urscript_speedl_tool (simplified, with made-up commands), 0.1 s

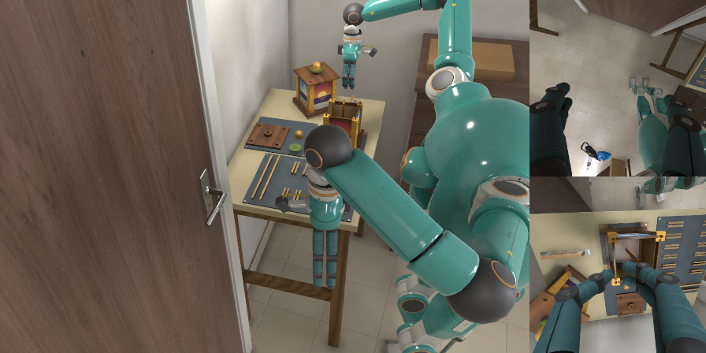R 247 885 1474, -1 99 -11, -29 -11 -95, 12, tips 0 -15 145, 12 14 147, -12 14 147. L 70 694 582, 0 100 1, 7 -1 100, 126, tips 0 75 145, 12 -74 147, -12 -74 147. Base. Camera 1111, -4 66 75, 100 5 0

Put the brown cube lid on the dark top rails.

right: speedl(in_tool([0.000, 0.000, 0.000, 0.00, 0.00, 0.00]), a=5)
right: rq_move(231)
right: set_thumb([0.000, 0.000, 0.000])
right: set_index([0.000, 0.000, 0.000])
right: set_middle([0.000, 0.000, 0.000])
left: speedl(in_tool([0.000, 0.000, 0.000, 0.00, 0.00, 0.00]), a=5)
left: rq_move(0)
left: set_thumb([0.000, 0.000, 0.000])
left: set_index([0.000, 0.000, 0.000])
left: set_middle([0.000, 0.000, 0.000])
set_base([-0.004, -0.021, 0.05])
